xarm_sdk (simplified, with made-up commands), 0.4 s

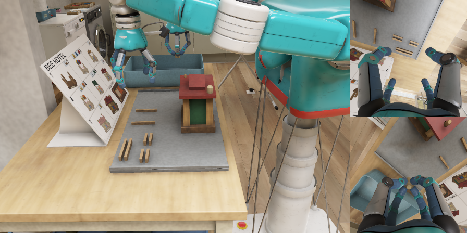R 417 -208 196, 0 1 -100, 99 -11 0, 13, tips 0 -13 122, 14 0 122, 0 14 122, -13 0 122. L 563 180 244, -1 0 -100, -84 55 0, 92, tips 0 52 123, 53 0 123, 0 -52 123, -53 0 123. Base. Camera 514 966 515, -6 -89 -45, -100 9 -4
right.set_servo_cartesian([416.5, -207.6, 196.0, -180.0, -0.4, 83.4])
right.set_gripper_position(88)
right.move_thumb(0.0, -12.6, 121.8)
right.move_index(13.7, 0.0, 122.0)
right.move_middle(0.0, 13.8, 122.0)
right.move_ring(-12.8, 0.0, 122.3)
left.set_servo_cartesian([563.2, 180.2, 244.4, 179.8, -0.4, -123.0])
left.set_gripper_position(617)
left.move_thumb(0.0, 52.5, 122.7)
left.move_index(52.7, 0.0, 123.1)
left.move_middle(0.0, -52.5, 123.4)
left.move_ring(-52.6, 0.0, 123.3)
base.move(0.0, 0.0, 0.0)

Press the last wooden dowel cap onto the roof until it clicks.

right.set_servo_cartesian([406.4, -96.1, 191.1, -180.0, -0.4, 83.4])
right.set_gripper_position(0)
right.move_thumb(0.0, 11.8, 103.9)
right.move_index(-20.8, 0.0, 93.6)
right.move_middle(0.0, -20.9, 93.2)
right.move_ring(22.1, 0.0, 93.2)
left.set_servo_cartesian([563.2, 180.3, 244.6, 179.9, -0.4, -123.0])
left.set_gripper_position(618)
left.move_thumb(0.0, 52.9, 122.7)
left.move_index(52.6, 0.0, 123.1)
left.move_middle(0.0, -53.6, 123.3)
left.move_ring(-53.1, 0.0, 123.3)
